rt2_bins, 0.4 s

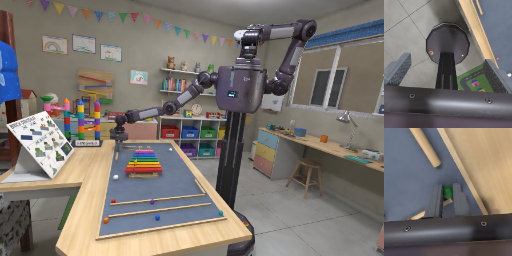R 241 -755 24, 7 1 -100, 16 -99 0, 14. L 374 26 523, 0 0 -100, 0 -100 0, 110. Base. Camera 1313 32 484, -95 -24 -20, -27 96 10

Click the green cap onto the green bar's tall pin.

0 130 131 145 128 128 128 254 128 128 128 128 128 128 0 128 128 128
